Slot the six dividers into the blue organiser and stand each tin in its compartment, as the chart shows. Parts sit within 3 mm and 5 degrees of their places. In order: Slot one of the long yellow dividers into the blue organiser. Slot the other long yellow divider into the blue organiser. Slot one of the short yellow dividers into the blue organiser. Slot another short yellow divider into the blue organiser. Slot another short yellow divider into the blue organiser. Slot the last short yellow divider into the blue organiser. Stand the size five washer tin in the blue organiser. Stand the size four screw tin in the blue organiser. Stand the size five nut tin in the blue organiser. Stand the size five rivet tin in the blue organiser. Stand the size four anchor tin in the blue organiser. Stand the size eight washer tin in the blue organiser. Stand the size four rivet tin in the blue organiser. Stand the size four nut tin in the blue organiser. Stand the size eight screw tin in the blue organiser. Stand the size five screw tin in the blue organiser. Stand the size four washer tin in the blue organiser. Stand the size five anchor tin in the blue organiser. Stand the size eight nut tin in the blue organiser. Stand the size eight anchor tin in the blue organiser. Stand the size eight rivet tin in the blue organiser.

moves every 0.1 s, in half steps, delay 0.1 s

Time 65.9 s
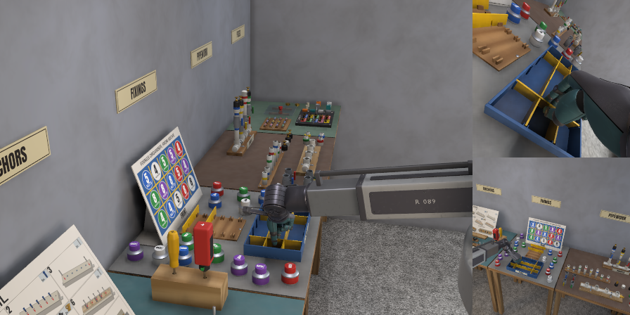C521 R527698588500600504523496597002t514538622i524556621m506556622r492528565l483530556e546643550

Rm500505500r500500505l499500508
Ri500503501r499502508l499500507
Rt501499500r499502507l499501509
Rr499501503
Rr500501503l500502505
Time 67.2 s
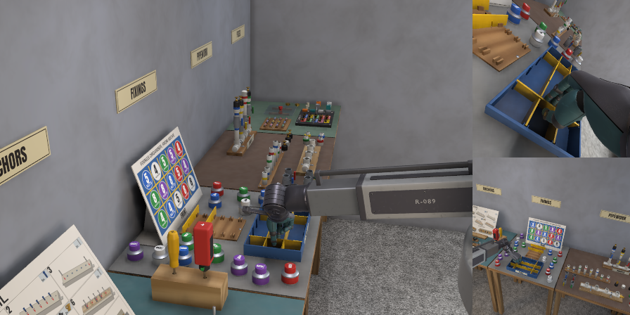C521 R527697588500600504523496597013t515533622i524561623m506561622r491531578l481533570e546643550

R498444502
R488452509500498500500
R474466520500492500500
R452480535500474500500
R438488546498456500500
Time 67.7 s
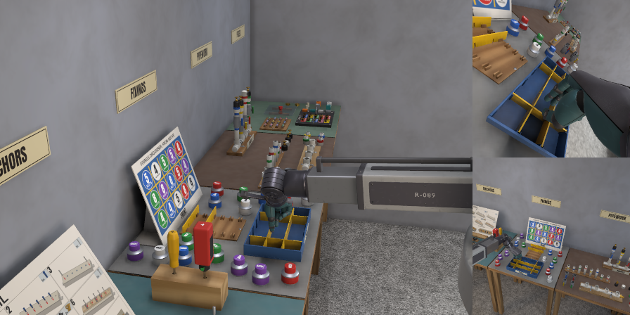C521 R524685590500600504521496598013t515533622i524561623m506561622r491531578l481533570e545633551

R433494549498444500500
R433498547500436500500
R433500547500432500500
R433500547498430500500
R433500549498430502500
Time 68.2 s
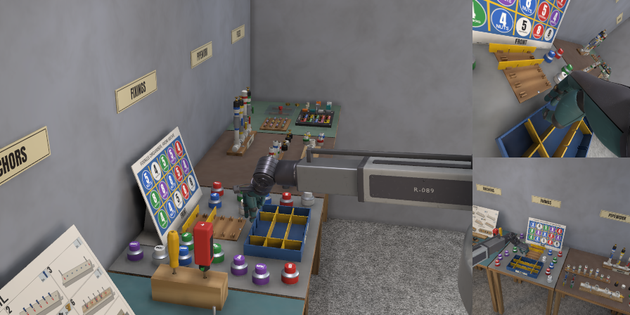C521 R506684602500600502470498595013t515533622i524561623m506561622r491531578l481533570e540631564

R433500549500430502500
R433500549500430502500
R433502549500432502500
R433504549500434500500
R434508547498440500500
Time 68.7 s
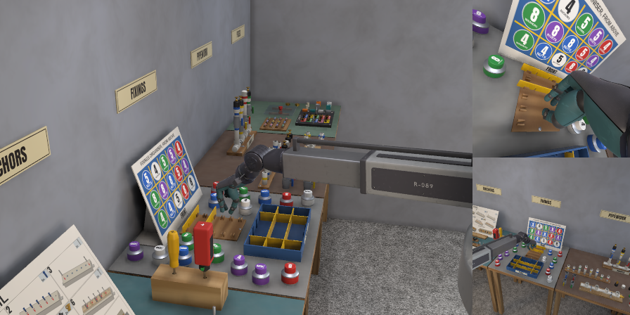C521 R488684614501600501418500558013t515533622i524561623m506561622r491531578l481533570e533631587

R443518541498454500500
R454526534500472502500
R472528520500486502500
R488524509
R498514502
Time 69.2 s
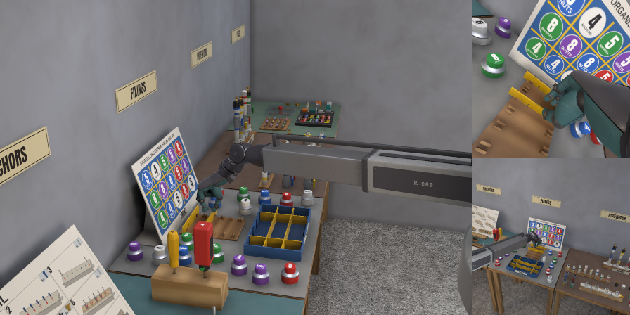C521 R474689623501600501403501525013t515533622i524561623m506561622r491531578l481533570e522635605

R500504500500500500500
hold
R500500500
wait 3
R502500500
hold
hold
